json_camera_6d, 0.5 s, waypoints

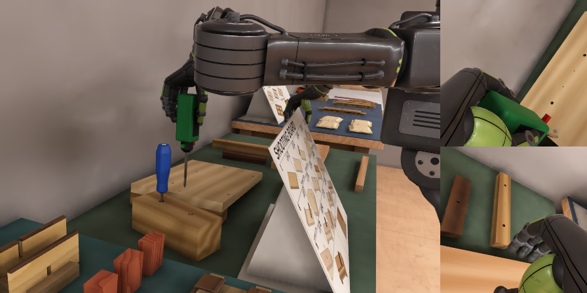R 268 -78 1373, -6 96 27, -75 -22 63, 47, tips 15 15 125, 21 78 125, 4 78 125, -12 79 122, -27 80 109. L -73 -65 898, -7 98 19, 69 18 -70, 34, tips 27 -22 124, 20 -73 126, 3 -68 126, -12 -63 122, -28 -65 110. Base. Camera 408, 7 -96 -26
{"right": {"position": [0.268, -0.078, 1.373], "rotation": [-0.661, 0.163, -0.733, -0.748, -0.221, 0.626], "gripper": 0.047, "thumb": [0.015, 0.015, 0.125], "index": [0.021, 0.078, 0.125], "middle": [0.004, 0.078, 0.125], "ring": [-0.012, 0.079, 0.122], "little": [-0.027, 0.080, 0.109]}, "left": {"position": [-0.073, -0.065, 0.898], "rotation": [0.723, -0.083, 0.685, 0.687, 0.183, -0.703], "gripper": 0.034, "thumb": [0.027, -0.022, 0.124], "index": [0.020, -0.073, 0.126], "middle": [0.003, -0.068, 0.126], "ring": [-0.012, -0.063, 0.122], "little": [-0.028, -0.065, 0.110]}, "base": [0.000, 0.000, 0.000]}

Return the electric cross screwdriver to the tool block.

{"right": {"position": [0.270, -0.079, 1.371], "rotation": [-0.661, 0.163, -0.733, -0.748, -0.224, 0.625], "gripper": 0.048, "thumb": [0.015, 0.015, 0.125], "index": [0.021, 0.078, 0.125], "middle": [0.004, 0.078, 0.125], "ring": [-0.012, 0.079, 0.122], "little": [-0.027, 0.080, 0.109]}, "left": {"position": [-0.042, -0.062, 0.777], "rotation": [0.716, -0.152, 0.682, 0.698, 0.200, -0.688], "gripper": 0.019, "thumb": [0.026, -0.041, 0.119], "index": [0.020, -0.061, 0.124], "middle": [0.004, -0.062, 0.124], "ring": [-0.012, -0.060, 0.121], "little": [-0.027, -0.065, 0.110]}, "base": [0.000, 0.000, 0.000]}
